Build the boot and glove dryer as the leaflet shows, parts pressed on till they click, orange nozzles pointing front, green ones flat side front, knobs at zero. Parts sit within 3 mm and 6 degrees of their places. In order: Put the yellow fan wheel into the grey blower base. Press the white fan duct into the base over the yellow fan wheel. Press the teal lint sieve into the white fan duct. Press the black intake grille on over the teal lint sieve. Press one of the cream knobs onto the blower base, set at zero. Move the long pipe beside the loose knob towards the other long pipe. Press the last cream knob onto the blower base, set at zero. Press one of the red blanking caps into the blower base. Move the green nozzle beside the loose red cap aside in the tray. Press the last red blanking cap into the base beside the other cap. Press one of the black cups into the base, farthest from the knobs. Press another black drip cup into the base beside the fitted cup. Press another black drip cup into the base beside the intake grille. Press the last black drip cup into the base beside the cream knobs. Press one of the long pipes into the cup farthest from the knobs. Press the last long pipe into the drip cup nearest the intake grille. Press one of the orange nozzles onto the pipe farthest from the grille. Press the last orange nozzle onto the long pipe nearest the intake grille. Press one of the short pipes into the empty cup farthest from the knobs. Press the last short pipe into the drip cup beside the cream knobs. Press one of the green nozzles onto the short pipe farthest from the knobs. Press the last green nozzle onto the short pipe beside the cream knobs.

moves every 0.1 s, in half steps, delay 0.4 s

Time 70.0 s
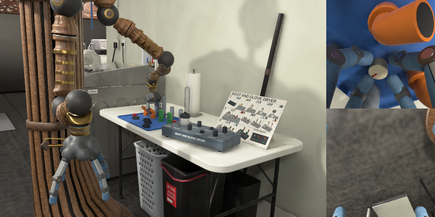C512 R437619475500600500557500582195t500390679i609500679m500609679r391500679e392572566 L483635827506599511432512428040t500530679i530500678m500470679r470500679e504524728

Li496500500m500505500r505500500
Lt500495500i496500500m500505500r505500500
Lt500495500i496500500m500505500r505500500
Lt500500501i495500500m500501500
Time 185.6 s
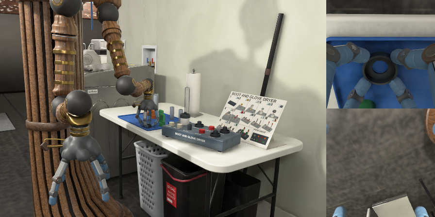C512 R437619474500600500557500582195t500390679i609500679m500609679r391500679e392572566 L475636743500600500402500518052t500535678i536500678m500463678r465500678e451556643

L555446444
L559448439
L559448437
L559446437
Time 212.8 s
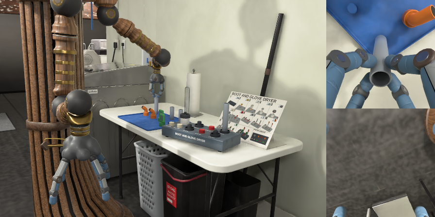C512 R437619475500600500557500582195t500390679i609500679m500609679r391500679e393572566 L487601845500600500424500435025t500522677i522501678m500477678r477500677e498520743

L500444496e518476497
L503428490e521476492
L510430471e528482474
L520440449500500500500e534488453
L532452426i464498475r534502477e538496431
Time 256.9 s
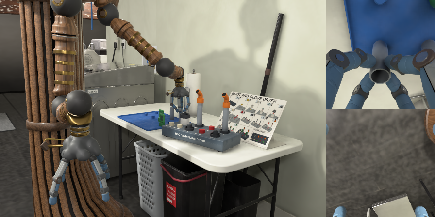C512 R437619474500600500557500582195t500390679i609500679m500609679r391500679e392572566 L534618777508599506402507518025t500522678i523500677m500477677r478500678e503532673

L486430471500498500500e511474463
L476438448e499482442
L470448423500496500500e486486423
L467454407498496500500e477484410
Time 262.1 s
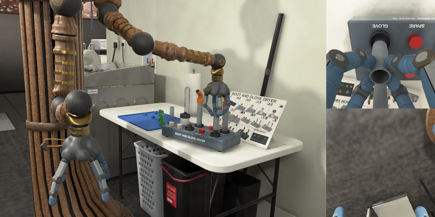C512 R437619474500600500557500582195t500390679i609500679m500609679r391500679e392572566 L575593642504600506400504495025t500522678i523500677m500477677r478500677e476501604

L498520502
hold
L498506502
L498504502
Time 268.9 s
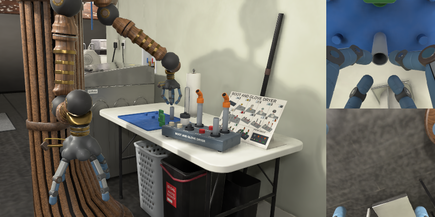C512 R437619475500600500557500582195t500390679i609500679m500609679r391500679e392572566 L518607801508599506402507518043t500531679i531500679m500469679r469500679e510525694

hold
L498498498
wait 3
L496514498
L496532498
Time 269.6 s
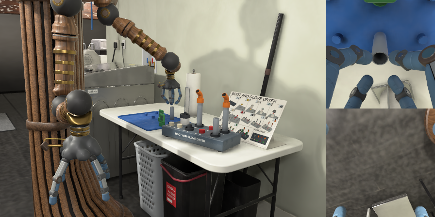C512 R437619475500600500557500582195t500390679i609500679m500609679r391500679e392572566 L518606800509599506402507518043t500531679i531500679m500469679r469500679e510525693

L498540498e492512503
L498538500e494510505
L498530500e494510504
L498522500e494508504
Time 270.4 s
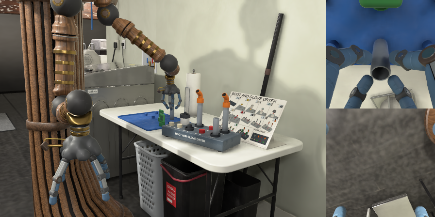C512 R437619475500600500557500582195t500390679i609500679m500609679r391500679e392572566 L518617800508599506402507518043t500531679i531500679m500469679r469500679e508528694

Lt500492500i492500500m500508500r508500500
Lt500498499i496500499m500504499r503500499
Lt500489494i484500492m500517492r516500492
Lt500496500i497500500m500503500r503500500
Lt500502501i501500501m500499501r499500501
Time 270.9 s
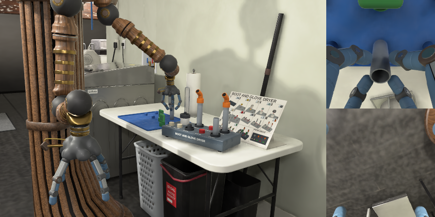C512 R437619475500600500557500582195t500390679i609500679m500609679r391500679e392572566 L518618800509599506402507518042t500531679i531500679m500469679r469500679e507529694

Lt500492496i486500493m500513493r513500493
Lt500482488i472500482m500529481r528500482
Lt500477485i466500476m500534476r534500477
Lt500478486i467500477m500532478
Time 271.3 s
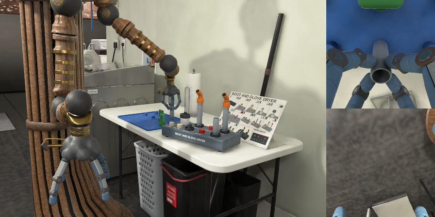C512 R437619475500600500557500582195t500390679i609500679m500609679r391500679e392572566 L518618800509599506402507518028t500524677i524500677m500477677r476500677e507529694

Li468500478r532500479
Lt500479487
hold
L498496500
L498486500
L500470500
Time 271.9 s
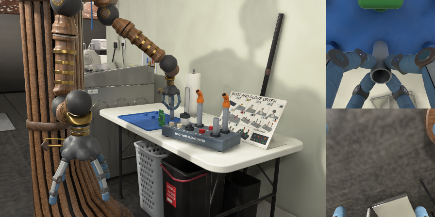C512 R437619475500600500557500582195t500390679i609500679m500609679r391500679e392572566 L518618800508599506402507518025t500523676i522500676m500478676r478500676e507529694

L500448498
L499432492e519474487
L502430472e521472470
L508436448498498500500e516476447
L512446425498496500500e510478427
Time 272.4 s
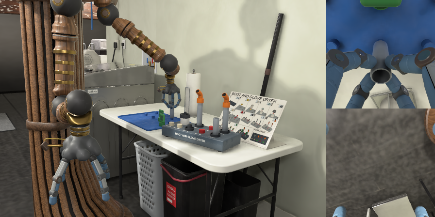C512 R437619475500600500557500582195t500390679i609500679m500609679r391500679e392572566 L518613800509599506402507518025t500523676i522500676m500478676r478500676e508528693

L515454409498496502500e505478410
L516456403500496502500e500476404
L516458401498494502500e496474403
L518456401498494502500e492470405
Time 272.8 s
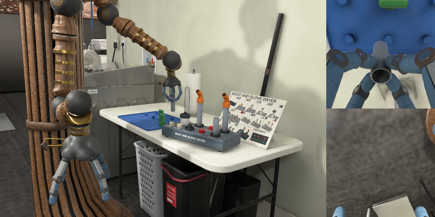C512 R437619475500600500557500582195t500390679i609500679m500609679r391500679e392572566 L520599792509599506402508517025t500523676i522500676m500478676r478500676e512523686

L516458403498494502500e487470407
L516458403e483466408
L516458403498496502500e479464410
L518458401498494502500e475462412
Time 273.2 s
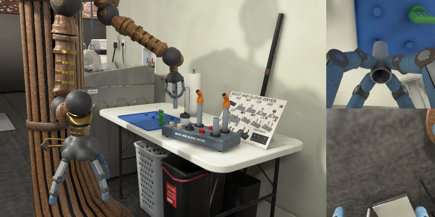C512 R437619474500600500557500582195t500390679i609500679m500609679r391500679e392572566 L524589771509599507401508513025t500523676i522500676m500478676r478500676e512517665

L516458403498494502500e471462413
L516458403498496502500e467460417
L518458403498496502500e462458419
L518458405498494502500e458458422
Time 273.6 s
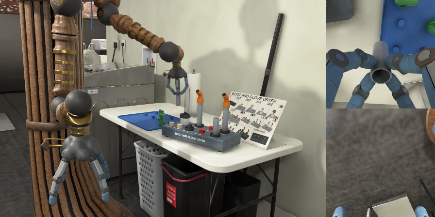C512 R437619474500600500557500582195t500390679i609500679m500609679r391500679e392572566 L527580749508599507401507509025t500523676i522500676m500478676r478500676e508510645

L518458405498494500500e454458426
L518458405498496500500e451458430
L518458405498496502500e449458432
L516458405498494502500e447460438
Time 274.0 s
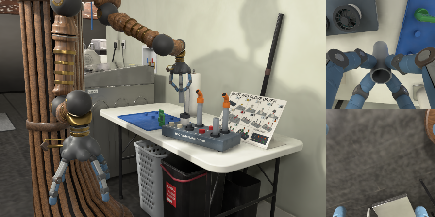C512 R437619474500600500557500582195t500390679i609500679m500609679r391500679e392572566 L531571728507600507400507505025t500523676i522500676m500478676r478500676e500502625

L516460405498494502500e446460444
L518466403498496502500e444464447
L518478403498496500500e442470453
L515496413498496500500e445482461
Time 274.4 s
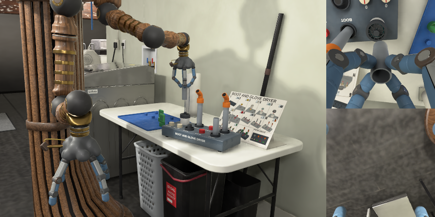C512 R437619474500600500557500582195t500390679i609500679m500609679r391500679e392572566 L535561706507600507400507501025t500523676i522500676m500478676r478500676e488493609

L512518427500496500500e454496474
L508550450
L506576470498498500500
L503592484
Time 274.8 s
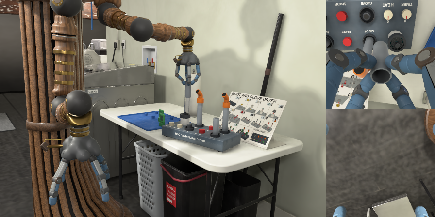C512 R437619474500600500557500582195t500390679i609500679m500609679r391500679e392572566 L539555684506600506400507497025t500523676i522500676m500478676r478500676e475485597

L501600490e487546509
L498592494e491538509
L498576498
L498554500
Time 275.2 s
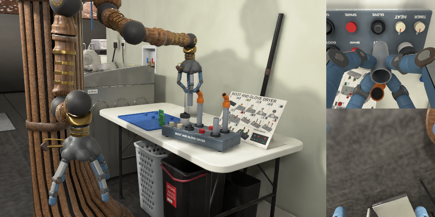C512 R437619474500600500557500582195t500390679i609500679m500609679r391500679e392572566 L541568674505600507400506494025t500523676i522500676m500478676r478500676e467489594

L496536502i468499478m499531479r532501478
L498516502
hold
hold
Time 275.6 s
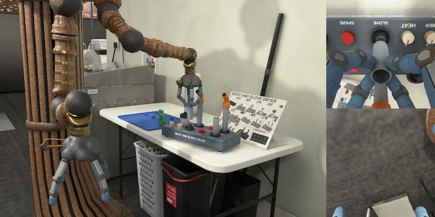C512 R437619474500600500557500582195t500390679i609500679m500609679r391500679e392572566 L541587672505600507400506495025t500523676i522500676m500478676r478500676e464498596

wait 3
L500500504
hold
L498498504
hold
hold
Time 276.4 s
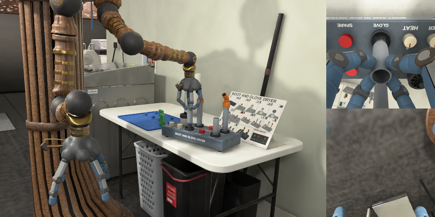C512 R437619474500600500557500582195t500390679i609500679m500609679r391500679e392572566 L541590672506600506400506495025t500523676i522500676m500478676r478500676e464501597

L500504502500500504500
L500510504498500506500
L500516504
L500520502
L498526502502500498500
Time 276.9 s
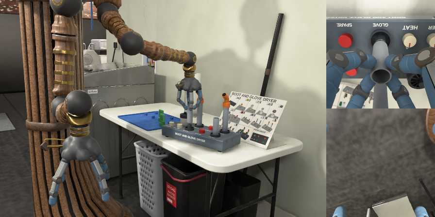C512 R437619474500600500557500582195t500390679i609500679m500609679r391500679e392572566 L541590672506600506400506495025t500523676i522500676m500478676r478500676e464501597

L496532502
L496536502502500498500e494516505
L498534502e498512506
L500520502
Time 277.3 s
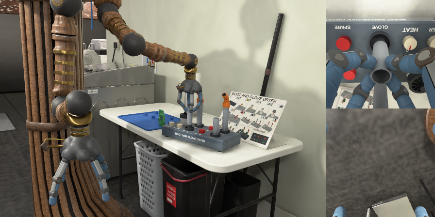C512 R437619474500600500557500582195t500390679i609500679m500609679r391500679e392572566 L541594672503600505400503495025t500523676i522500676m500478676r478500676e466502598

hold
L498504502
L498502502
L498500504
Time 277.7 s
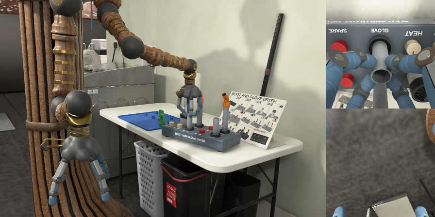C512 R437619474500600500557500582195t500390679i609500679m500609679r391500679e392571566 L541601672504600507400505495025t500523676i522500676m500478676r477500676e464506599

hold
hold
Lt500489494i483500490m500517491r517500490
Lt500500499i499500500m500501500r501500500
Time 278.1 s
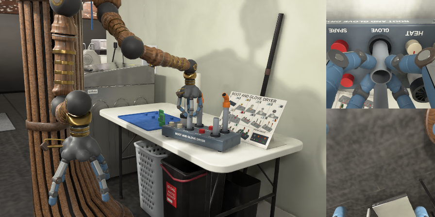C512 R437619474500600500557500582195t500390679i609500679m500609679r391500679e392571566 L541601672504600507400505495025t500523676i522500676m500478676r477500676e464506599

L498502502t500501500i501500500m500499500r499500500
Lt500501500i501500500m500499500r499500500
Lt500501500i501500500m500499500r499500500
Lt500502500i502500500m500498500r498500500
Lt500508501i508500501m500492501r493500501
Li510500501m500490501r492500501
Lt500506502i507500502m500493502r493500502
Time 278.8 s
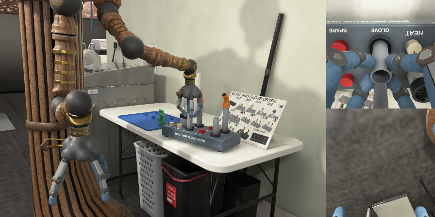C512 R437619474500600500557500582195t500390679i609500679m500609679r391500679e392571566 L541601672504600507400505495029t500525676i524500676m500476677r475500677e464506599

Lm500496501
Li501500501
Lt500501500
Lt500501500r499500500
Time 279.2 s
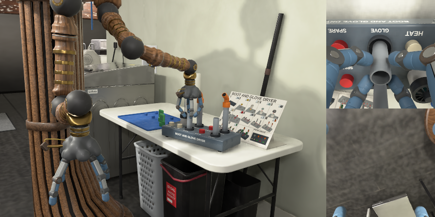C512 R437619474500600500557500582195t500390679i609500679m500609679r391500679e392571566 L541601672504600507400505495043t500532677i531500677m500469677r470500677e464506599

hold
Li501500500
L498492502
L498478502
L498458502
L498436504
L498416506e509456485
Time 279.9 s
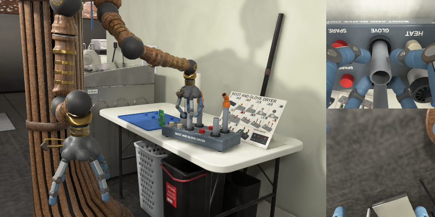C512 R437619474500600500557500582195t500390679i609500679m500609679r391500679e392571566 L541601672504600507400505495050t500535679i535500679m500465679r465500679e464506599

L497400508e513446483
L497392510e513446485
L495390512e513448489
L493398515t500503500i503500500m500497500r497500500e515448491
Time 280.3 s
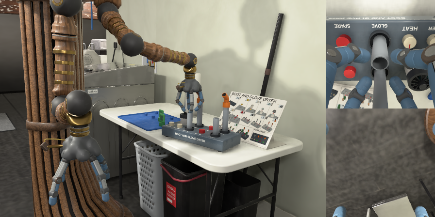C512 R437619474500600500557500582195t500390679i609500679m500609679r391500679e392571566 L541590673504600507400505495050t500535679i535500679m500465679r465500679e464502597

L490412523500502500500
L485438541
L477468564500504500500
L467496586500506500500
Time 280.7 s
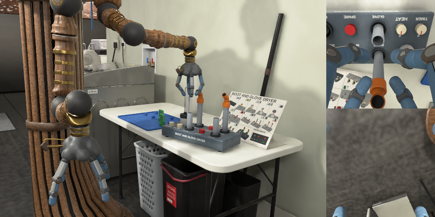C512 R437619474500600500557500582195t500390679i609500679m500609679r391500679e392572566 L540566674505600507400505495050t500535679i535500679m500465679r465500679e466490594

L462514597500506500500e549524536
L460530601500504500500e553530542
L460542597502504500500e546542546
L462550595502506498500e542550550
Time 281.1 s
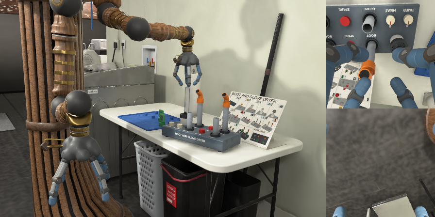C512 R437619474500600500557500582195t500390679i609500679m500609679r391500679e392572566 L537555684506600507400506497056t500538679i538500679m500463679r463500679e471485595

L462550593502506498500
L460550593502504498500
L462550593500504498500
L462550595500506498500e540552571
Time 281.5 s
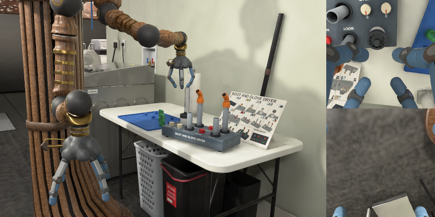C512 R437619474500600500557500582195t500390679i609500679m500609679r391500679e392572566 L529563706506600507400506502056t500538679i538500679m500462679r462500679e482492604

L462550595502506498500e534550573
L460550593502504498500e528552574
L461550591502504498500e524554580
L462550593502506498500e519554582
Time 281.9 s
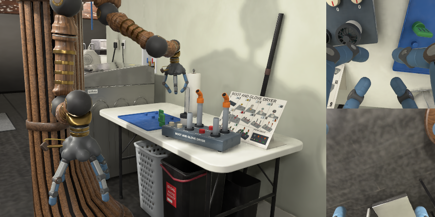C512 R437619474500600500557500582195t500390679i609500679m500609679r391500679e392572566 L521574726508599507400507506056t500538679i538500679m500462679r462500679e492504618

L462550593502506498500e515550585
L462550593502504498500e511548587
L462550593502504498500e505548589
L462550593502506496500e499546588
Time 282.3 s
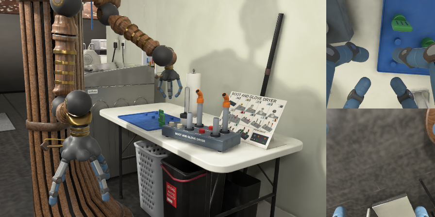C512 R437619474500600500557500582195t500390679i609500679m500609679r391500679e392572566 L513586746509599507401508510056t500538679i538500679m500462679r462500679e499515636

L463550591502506496500e495542588
L465550583502504498500e492538580
L472550570502504498500e489532565
L480544551
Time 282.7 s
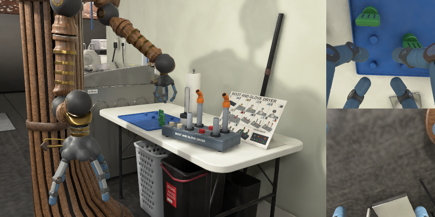C512 R437619474500600500557500582195t500390679i609500679m500609679r391500679e392572566 L505597767510599507401508514056t500538679i538500679m500462679r462500679e502526656

L488534527
L495520510
L500508502
hold
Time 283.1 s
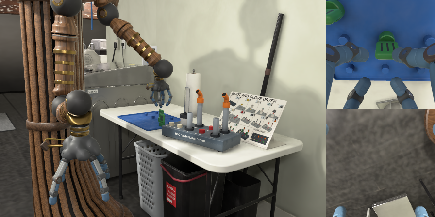C512 R437619475500600500557500582195t500390679i609500679m500609679r391500679e392572566 L498608784511599507402510518056t500538679i538500679m500462679r462500679e501535674

hold
hold
hold
hold
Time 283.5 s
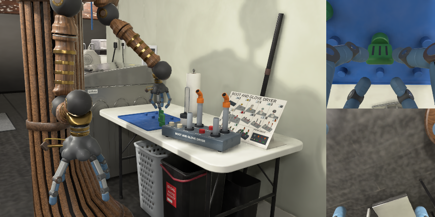C512 R437619474500600500557500582195t500390679i609500679m500609679r391500679e392572566 L497612786511599508402510518056t500538679i538500679m500462679r462500679e499537678

L500498498
hold
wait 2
L498520500500502500500
L498544500e490510499
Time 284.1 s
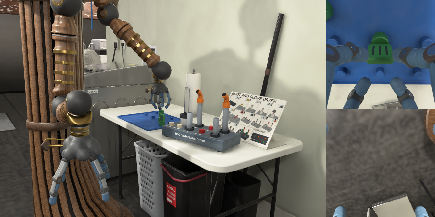C512 R437619474500600500557500582195t500390679i609500679m500609679r391500679e392572566 L498612786511599508402510518056t500538679i538500679m500462679r462500679e499537677

L496560500e488512501
L496566500e484516503
L498566500e482518503
L500560500e486516503
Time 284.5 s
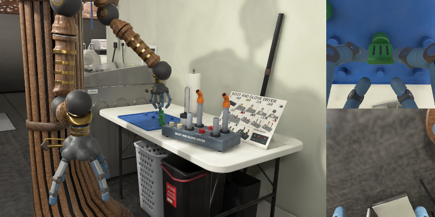C512 R437619474500600500557500582195t500390679i609500679m500609679r391500679e392572566 L498614786511599508402510518056t500538679i538500679m500462679r462500679e498538677

L498544500e490510503
L498526500
L498510500
hold
